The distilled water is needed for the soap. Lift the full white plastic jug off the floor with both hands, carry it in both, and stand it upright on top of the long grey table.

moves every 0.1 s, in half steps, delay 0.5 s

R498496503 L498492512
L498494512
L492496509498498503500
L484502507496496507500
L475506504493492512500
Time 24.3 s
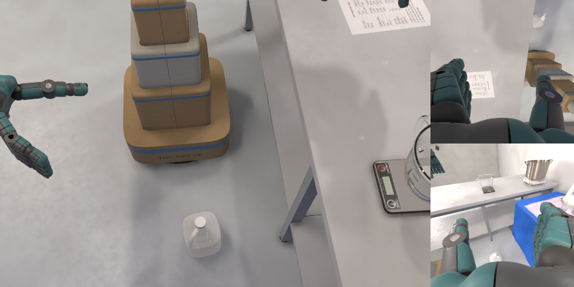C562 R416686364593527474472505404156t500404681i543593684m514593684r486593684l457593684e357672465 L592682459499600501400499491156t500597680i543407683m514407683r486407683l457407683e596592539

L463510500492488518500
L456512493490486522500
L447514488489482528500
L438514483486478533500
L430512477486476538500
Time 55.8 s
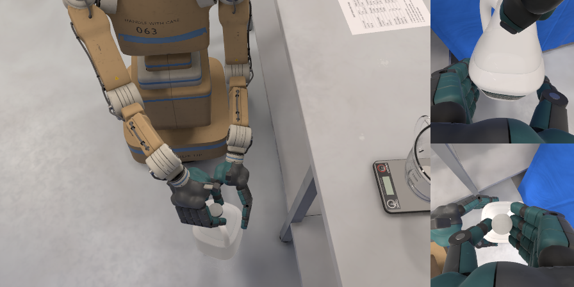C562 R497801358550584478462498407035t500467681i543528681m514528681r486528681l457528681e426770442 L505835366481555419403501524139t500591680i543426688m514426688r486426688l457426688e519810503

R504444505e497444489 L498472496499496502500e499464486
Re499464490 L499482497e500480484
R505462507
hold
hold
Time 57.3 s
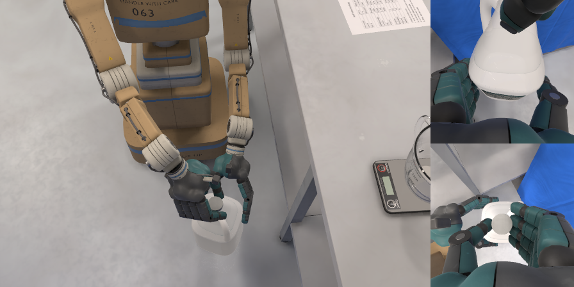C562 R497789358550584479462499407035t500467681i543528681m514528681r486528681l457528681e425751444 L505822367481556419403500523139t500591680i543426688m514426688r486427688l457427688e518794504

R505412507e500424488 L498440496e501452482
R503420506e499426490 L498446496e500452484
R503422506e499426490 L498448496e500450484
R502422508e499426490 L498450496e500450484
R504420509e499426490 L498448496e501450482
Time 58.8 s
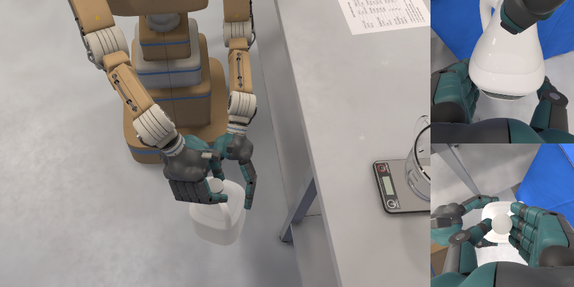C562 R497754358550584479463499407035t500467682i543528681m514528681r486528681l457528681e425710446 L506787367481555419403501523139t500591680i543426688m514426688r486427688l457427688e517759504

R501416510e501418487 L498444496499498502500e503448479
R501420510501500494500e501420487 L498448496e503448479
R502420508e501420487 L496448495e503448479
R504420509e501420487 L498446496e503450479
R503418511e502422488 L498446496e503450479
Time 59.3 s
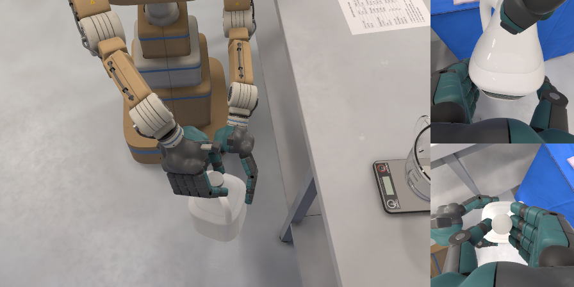C562 R497742358550584479463499407035t500467682i543528681m514528681r486528681l457528681e425697447 L506776367481555419403501523139t500591680i543426688m514426688r486427688l457427688e517747505

R503418511e502422488 L498444496e503448479
R503422511e502420488 L497448498e503448479
R501430510e502422488 L497456498e502448480
R501440510e502432488 L496466495e503458479
R503448511e505446487 L496476495e503474479
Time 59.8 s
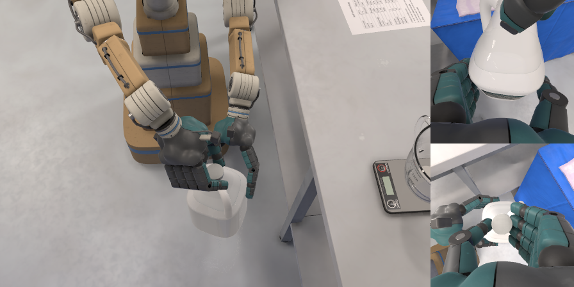C562 R497731358550584479463499407035t500467682i543528681m514528681r486528681l457528681e425684447 L506765367481556419403501524139t500591680i543426688m514426688r486427688l457427688e517736505

hold
hold
hold
hold
R507452513498498495500 L502478501499496502500
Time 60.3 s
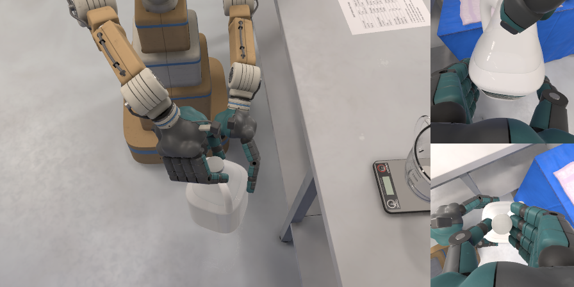C562 R497723358550584479463499407035t500467682i543528681m514528681r486528681l457528681e425674447 L505757367481555419403501524139t500591680i543426688m514426688r486427688l457427688e517726505

R512446516498496495500 L507470504499494502500
R519434520499492493500 L514460508497490501500
R524426523499490493500 L519452511497486501500
R530416528499486493500 L524440518498484499500
R534408533499484493500 L528432523498482499500
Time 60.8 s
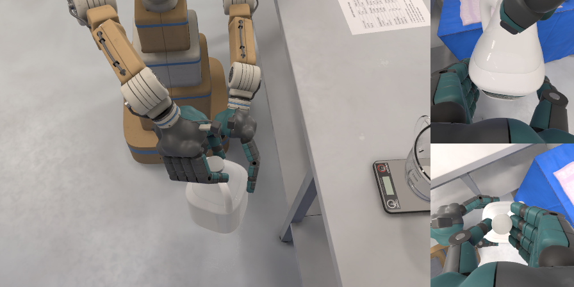C562 R497723358550584480463499407035t500467682i543528681m514528681r486528681l457528681e425674447 L506757367481556419403500523139t500591680i543426688m514426688r486427688l457427688e517726505

R538396538501480489500 L535420527498478496500
R540390543501478487500 L540412532498476492500
R537386544500478484500 L543408534497474489500
R534390545500478484500 L543410534497474489500
R534392542499478481500 L547412531497476485500
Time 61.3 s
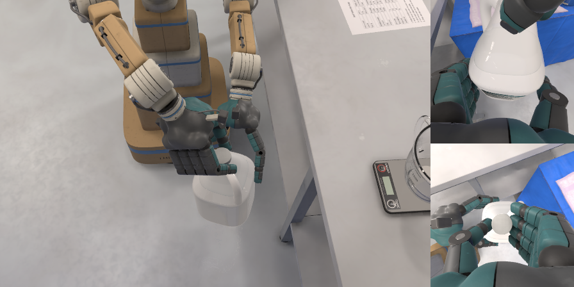C562 R503714362552584484471500404035t500467682i543528681m514528681r486528681l457528681e428669446 L511748371489556418401502515139t500591680i543426688m514426688r486427688l457427688e517728510

R534396542500478479500 L550412530496476482500
R532400541499478477500 L554414531496476479500
R530404540500480475500 L557418530495476476500
R528410539500480472500 L558422528494476474500
R526418540498482471500 L556430527495478472500
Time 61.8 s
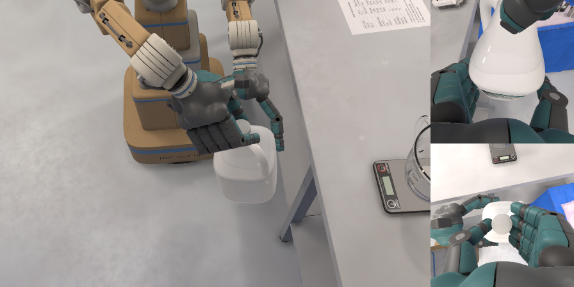C562 R515693371563578496492501400035t500467682i543528681m514528681r486528681l457528681e430661445 L524727382511556418401512495139t500592680i543427688m514427688r486427688l457427688e514728511

R522430538498482471500 L556438527494480469500
R519440536498482471500 L554446526493480468500
R514452536498484471500 L551456524491480467500
R508462534496486470500 L546464524492482466500
R504478534496488470500 L542476524493484464500
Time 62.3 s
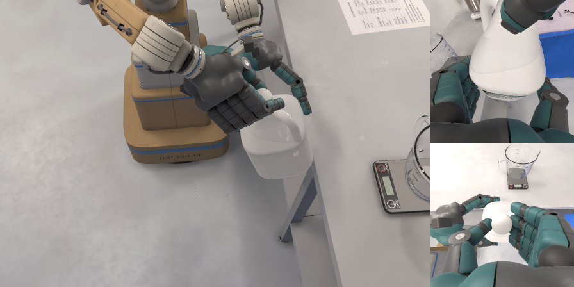C562 R524679378575566506508500400035t500467682i543528681m514528681r486528681l457528681e431656444 L537710390533550420406529479139t500593680i543428688m514427688r486428688l457428688e514728509

R500490532496488470500 L538486522493484464500
R497506530496488470500 L537500521492484461500
R495518529496488470500 L533508519492486461500
R490526529497490473500 L527518517493488464500
R490528526498492476500 L522522515494488467500
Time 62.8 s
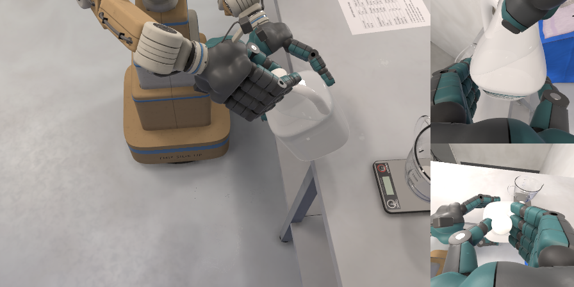C562 R532674384588546514520492402035t500467682i543528681m514528681r486528681l457528681e430663445 L551702397555535424421551466140t500595679i543429688m514429688r486429688l457429688e510729514

R487526523497492480500 L517522510495490472500
R486520520499492486500 L513518505496492475500
R486510517499494490500 L510512503
R486504517499496493500 L508508502496494482500
R486498517 L509504500
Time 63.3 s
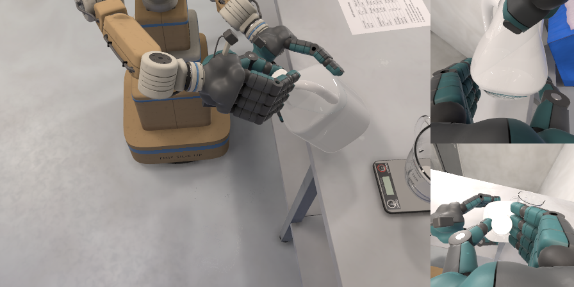C562 R533685389595526518523482404035t500467682i543528681m514528681r486528681l457528681e428677450 L558709402566517427437565458140t500596678i543430689m514430689r486430689l457430689e504731527

R486494517 L509500500498492483500
R487488515 L507494499
R487488515502494497500 L508496498
R489486515 L508496498
hold
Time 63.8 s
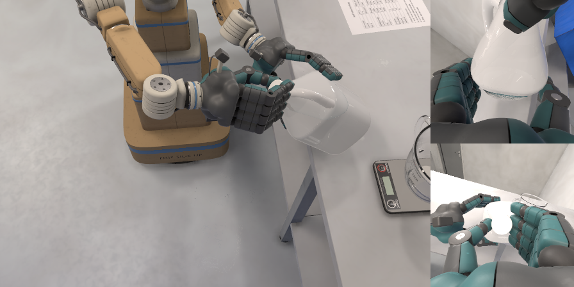C562 R533695390596520519523480405035t500467682i543528681m514528681r486528681l457528681e428679451 L559717403568512427441568457140t500597678i543431689m514430689r486431689l457431689e503731532

hold
R494490515t500518494i500491497m500491497r500491497l500491497
Rt500506498i500497499m500497499r500497499l500497499
Rt500499500i500501500m500501500r500501500l500501500 L510494499
Rt500499500i500501500m500501500r500501500l500501500
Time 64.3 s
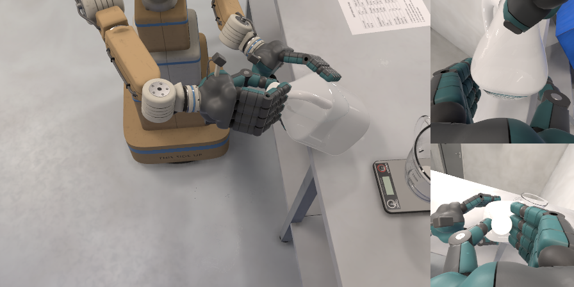C562 R532696390596519520524479405035t500467682i543527681m514527681r486527681l457527681e428678451 L558718403568510428443570456140t500596678i543430689m514430689r486431689l457431689e503731532

Rt500499500i500502500m500502500r500502500l500502500 L508492498498494495500
Rt500498500i500502500m500502500r500502500l500502500
Rt500493500i500506501m500506501r500506501l500506501 L504490500498496499500
R494492510500500500500t500488499i500513502m500515502r500515502l500513502 L507490499497496501500
Rt500484499i500518502m500523502r500523502l500518502 L511488501498496503500
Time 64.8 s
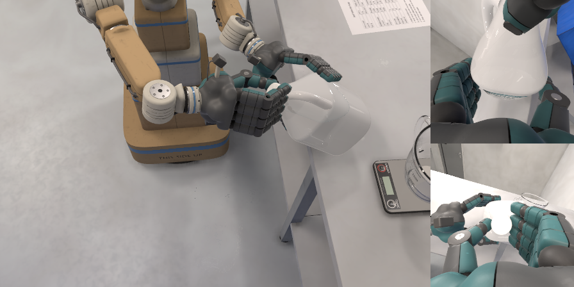C562 R532696390596519521524479405038t500465682i543529681m514529681r486529681l457529681e428677450 L559718403569509428445571456140t500596678i543430689m514430689r486430689l457430689e504731532

R495494509t500482499i500520502m500522502r500528501l500520502 L512488502496496507500
Rt500485499i500515501r500517501l500515501 L519488504496496511500
Ri500507500m500507500r500507500l500507500 L523488504497496517500
Ri500501500m500501500r500501500l500501500 L526486503496494523500
R493494508 L529488502496490528500
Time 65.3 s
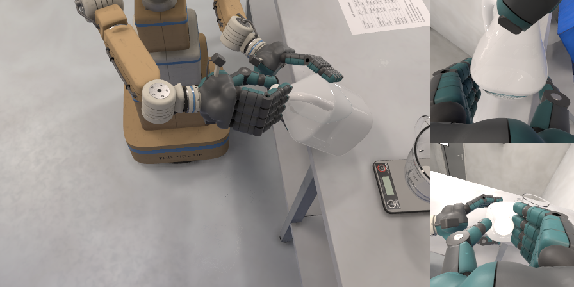C562 R532696391596519521525480405062t500456681i543543683m514543683r486543683l457543683e428677450 L560718403569511429444570456140t500596678i543430689m514430689r486430689l457430689e506731531

R484492505 L527490501496484528500
R477492501 L524492502497482526500
R474492501 L521496503495480525500
R477492503 L520498505493478524500
R477492503 L518500508496478523500
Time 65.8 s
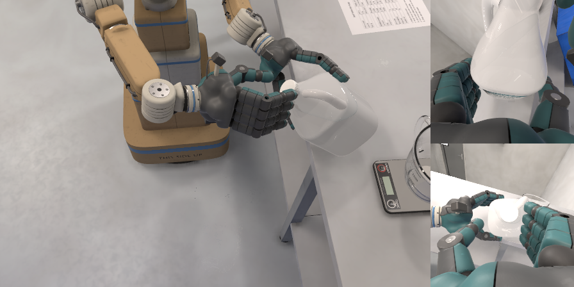C562 R532696391596519521525480405089t500442681i543557684m514557684r486557684l457557684e428677450 L566716403568523430432557453139t500595679i543430689m514430689r486430689l457430689e517731527

R477490501 L517502510496480523500
R477490501 L519504511494480522500
R476490502 L518506513494480522500
R476492502 L519508515496484523500
R474492501 L518510517497488521500
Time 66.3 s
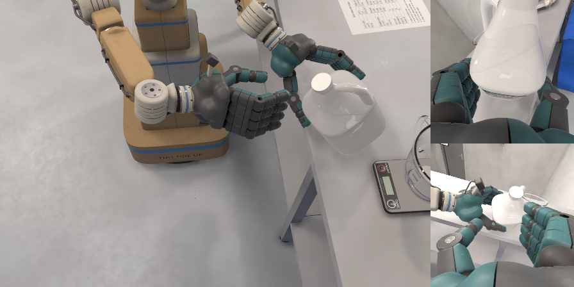C562 R527695389596519521525480405090t500441680i543557684m514557684r486557684l457557684e425680450 L572715403571539441429536439139t500593680i543429688m514428688r486429688l457429688e527728517

R477490501 L518512517496494519500
R478490502 L514512515497498517500
R482492504 L511512513499502513500
R485494503 L507510511502504508500
R489494503 L502508508503506502500
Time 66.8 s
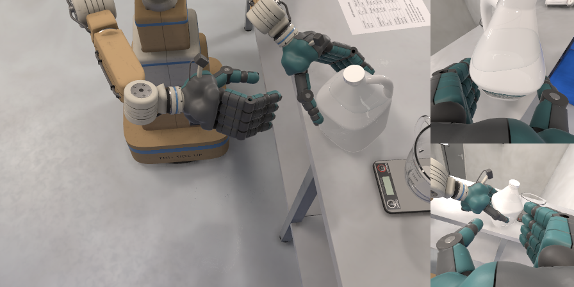C562 R522694388596519521525480405090t500441680i543557684m514557684r486557684l457557684e422682450 L578716406568551448433514427139t500592680i543428688m514428688r486428688l457428688e541723512

L499506506505506498500
L497506505505506498500
R497496505 L500508504
hold
R499496506500502500500
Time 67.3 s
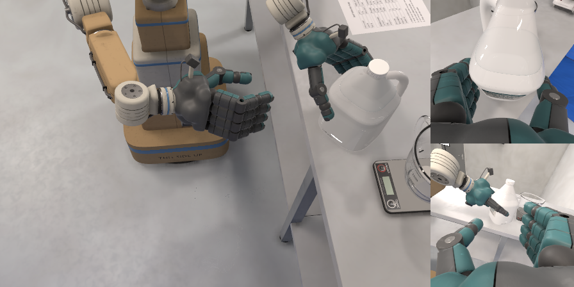C562 R518693387596519521525480405090t500441680i543557684m514557684r486557684l457557684e419683449 L583719408560559446436495424139t500592680i543427688m514427688r486427688l457427688e556717517

L498508503
hold
Lt500476507i500510502m500510502r500510502l500510502
L497506505t500492503i500503501m500503501r500503501l500503501
Lt500501500i500499500m500499500r500499500l500499500
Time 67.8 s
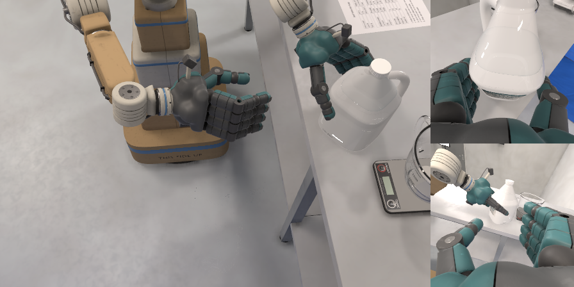C562 R518693387596519521525480405090t500441680i543557684m514557684r486557684l457557684e419683450 L583719409559560446435495424139t500592680i543427688m514427688r486427688l457427688e557717518

L497504505t500501500i500499500m500499500r500499500l500499500
L497500505503504499500t500501500i500499500m500499500r500499500l500499500
Lt500500502i500498501m500498501r500498501l500498501
L495494504t500503500i500491499m500492499r500492499l500492499
R497494505 L493486508t500509496i500478493m500481494r500482494l500482494
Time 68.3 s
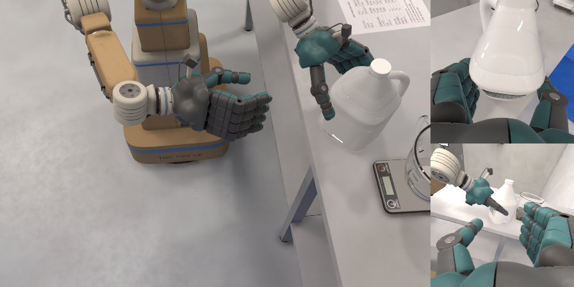C562 R518693387596519521524480405090t500441680i543557684m514557684r486557684l457557684e420683450 L583719409559560446435495424141t500593680i543426688m514426688r486426688l457426688e557717518

L491476511t500513492i500476490m500478491r500478491l500478491
L488462514t500510494i500479490m500480490r500480490l500480490
L485448519498502499500t500506496m500487493r500487493l500487493
L478432527i500493496
L474420534500504500500t500501499m500497498r500497498l500497498
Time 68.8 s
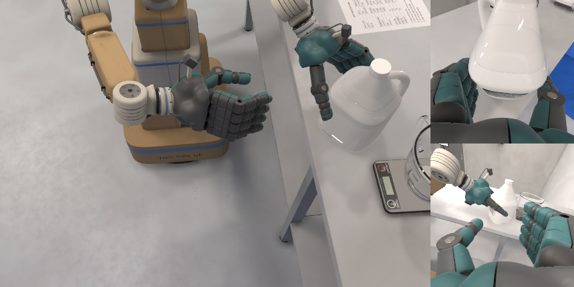C562 R518693387596519521524480405090t500441680i543557684m514557684r486557684l457557684e419684450 L583718410558560446434496425156t500599679i543416687m514416687r486416687l457416687e558716518

L472414537499506497500
L475418536499506497500
L477426533498508499500
R495496504 L479436529498508499500
L484452523498506499500
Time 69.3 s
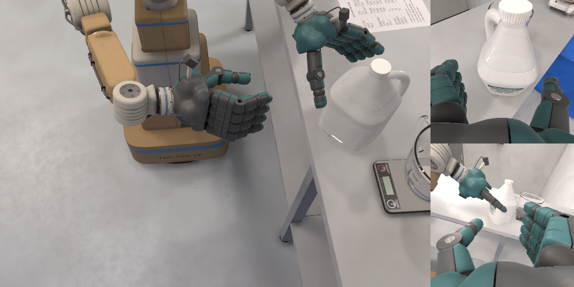C562 R518693387596519521524480405090t500441680i543557684m514557684r486557684l457557684e419683450 L579706415558560444433496426156t500608673i543396677m514396677r486396677l457396677e564712517

L489466515
L493482508500502500500
hold
R497496505
hold
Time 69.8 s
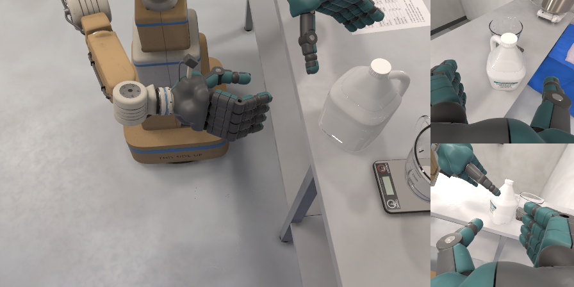C562 R518693387596519521524480405090t500441680i543557684m514557684r486557684l457557684e419683450 L573687423555557439428496431156t500609673i543395676m514395676r486395676l457395676e577699515

hold
hold
hold
hold
hold
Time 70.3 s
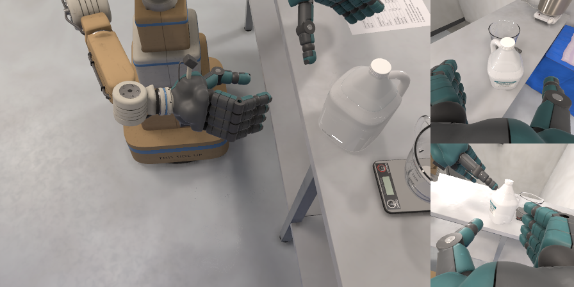C562 R518693387596519521524480405090t500441680i543557684m514557684r486557684l457557684e419683450 L572685425554557439427496432156t500609673i543395676m514395676r486395676l457395676e579696515

hold
hold
hold
hold
hold
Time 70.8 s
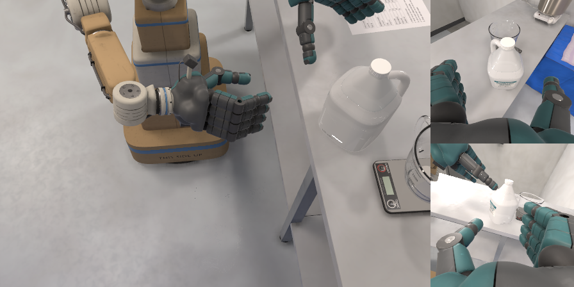C562 R518693387596519521524480405090t500441680i543557684m514557684r486557684l457557684e419683450 L572685425554557439427496432156t500609673i543395676m514395676r486395676l457395676e579696515

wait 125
R498496503
hold
hold
R494496506
L495494504
hold
L498496503
done
